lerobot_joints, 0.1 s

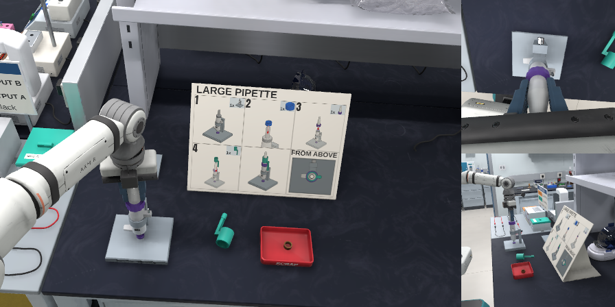R joints 15 12 89 0 80 147, 530 -130 189, 0 0 -100, 30 -95 0, 26. Torso joints 338. Camera -37 -391 977, 68 7 -73, 16 -98 6
{"j1.pos": 15.4, "j2.pos": 11.6, "j3.pos": 88.8, "j4.pos": -0.2, "j5.pos": 79.8, "j6.pos": 147.0, "grip.pos": 23, "t1.pos": 337.6}

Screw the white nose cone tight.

{"j1.pos": 15.6, "j2.pos": 11.6, "j3.pos": 88.8, "j4.pos": 0.3, "j5.pos": 79.8, "j6.pos": 147.6, "grip.pos": 42, "t1.pos": 337.6}
